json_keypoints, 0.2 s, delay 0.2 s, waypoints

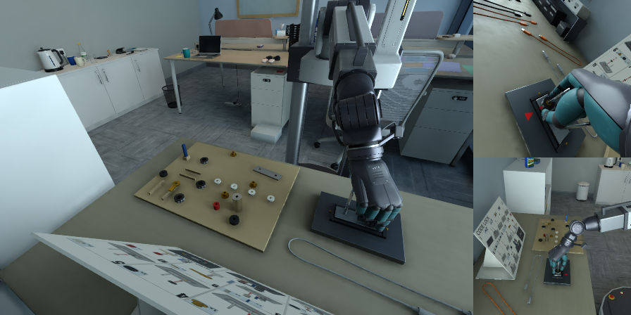R 670 194 44, -6 7 -100, 85 53 -2, 12, tips 15 26 122, 15 72 123, 7 33 76, -8 29 70, -17 31 61. Base. Camera 1068 87 443, -70 -40 -59, -46 89 -6
{"arm": {"points": [678.0, 185.9, 163.3, 656.9, 185.3, 44.1, 683.6, 202.2, 43.5], "thumb": [14.9, 26.0, 122.2], "index": [15.0, 72.0, 123.2], "middle": [6.8, 33.3, 76.0], "ring": [-7.7, 29.2, 69.7], "little": [-17.4, 30.6, 61.3]}, "base": [0.0, 0.0, 0.000]}

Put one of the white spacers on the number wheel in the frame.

{"arm": {"points": [678.0, 185.9, 163.2, 654.5, 183.8, 44.1, 686.0, 203.7, 43.4], "thumb": [14.9, 22.0, 122.2], "index": [15.0, 72.3, 123.0], "middle": [6.8, 35.9, 82.9], "ring": [-8.3, 30.3, 76.0], "little": [-17.5, 31.7, 69.7]}, "base": [0.1, 0.1, 0.000]}
